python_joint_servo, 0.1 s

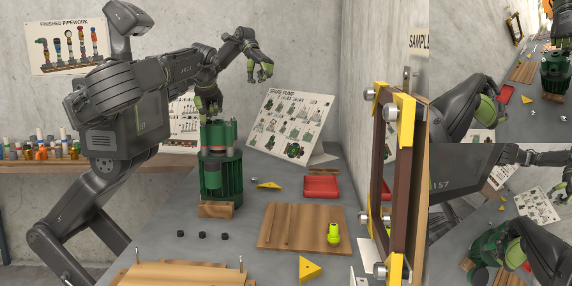R joints 108 42 -86 120 127 -64 -29, 300 -36 258, 0 -1 -100, -28 96 -1, 0, tips 17 35 105, 19 58 108, 7 43 67, -10 40 60, -21 40 54. L joints 117 86 -82 114 119 -75 4, 371 296 338, 0 -26 -97, -82 55 -15, 8, tips 18 -30 106, 18 -64 108, 6 -44 74, -10 -40 66, -22 -39 60. Torso joints 326. Base. Camera 723 -1034 487, -36 90 -25, 93 36 -5
right.servo_j([1.893, 0.726, -1.507, 2.103, 2.220, -1.112, -0.505])
right.gripper.move(0.000)
right.move_thumb(0.017, 0.035, 0.105)
right.move_index(0.019, 0.058, 0.108)
right.move_middle(0.007, 0.043, 0.067)
right.move_ring(-0.010, 0.040, 0.060)
right.move_little(-0.021, 0.040, 0.054)
left.servo_j([2.048, 1.508, -1.436, 1.997, 2.070, -1.308, 0.066])
left.gripper.move(0.008)
left.move_thumb(0.018, -0.030, 0.106)
left.move_index(0.018, -0.064, 0.108)
left.move_middle(0.006, -0.044, 0.074)
left.move_ring(-0.010, -0.040, 0.066)
left.move_little(-0.022, -0.039, 0.060)
torso.move(0.326)
base.move(0.000, 0.000, 0.000)

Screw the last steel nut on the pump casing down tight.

right.servo_j([2.022, 0.799, -1.594, 2.255, 2.000, -0.954, 0.005])
right.move_thumb(0.018, 0.041, 0.103)
right.move_index(0.020, 0.051, 0.104)
right.move_middle(0.007, 0.043, 0.064)
right.move_ring(-0.010, 0.041, 0.057)
right.move_little(-0.021, 0.041, 0.053)
left.servo_j([2.047, 1.509, -1.437, 1.996, 2.070, -1.308, 0.064])
left.gripper.move(0.009)
left.move_thumb(0.018, -0.030, 0.107)
left.move_little(-0.021, -0.039, 0.060)
